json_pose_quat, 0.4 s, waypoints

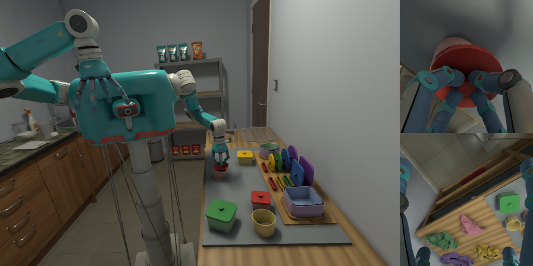R 354 -1 1386, 0 0 -100, 0 100 0, 126, tips 0 -73 123, 72 0 123, 0 72 123, -72 0 123. L 50 428 946, 3 1 -100, 16 99 2, 12, tips 0 13 122, 12 0 122, 0 -13 122, -14 0 122. Base. Camera 1001 215 1485, -93 11 -34, 15 99 -9
{"right": {"position": [0.354, -0.001, 1.386], "rotation": [0.000, 0.000, -1.000, 0.000], "gripper": 0.126, "thumb": [0.000, -0.073, 0.123], "index": [0.072, 0.000, 0.123], "middle": [0.000, 0.072, 0.123], "ring": [-0.072, 0.000, 0.123]}, "left": {"position": [0.050, 0.428, 0.946], "rotation": [0.014, 0.080, 0.997, 0.008], "gripper": 0.012, "thumb": [0.000, 0.013, 0.122], "index": [0.012, 0.000, 0.122], "middle": [0.000, -0.013, 0.122], "ring": [-0.014, 0.000, 0.122]}, "base": [0.000, 0.000, 0.000]}

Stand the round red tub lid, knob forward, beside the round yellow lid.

{"right": {"position": [0.355, 0.000, 1.386]}, "left": {"position": [0.088, 0.475, 0.957], "rotation": [-0.027, 0.146, 0.981, 0.129], "gripper": 0.000, "thumb": [0.000, -0.011, 0.104], "index": [-0.023, 0.000, 0.092], "middle": [0.000, 0.024, 0.090], "ring": [0.021, 0.000, 0.093]}}
